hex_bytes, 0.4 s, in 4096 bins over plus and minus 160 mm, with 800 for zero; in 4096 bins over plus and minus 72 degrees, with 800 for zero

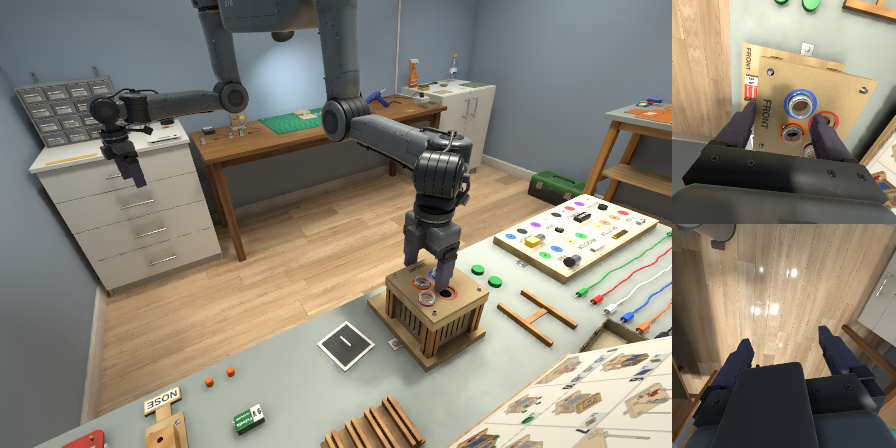R -650 392 913, 0 100 0, -76 0 65, 94. L 154 433 481, 0 100 0, 49 0 -87, 76. Base. Camera 565, -3 54 84, 100 5 0

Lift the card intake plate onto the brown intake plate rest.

8008008008008008000007FC7FE78680080080040A800800800
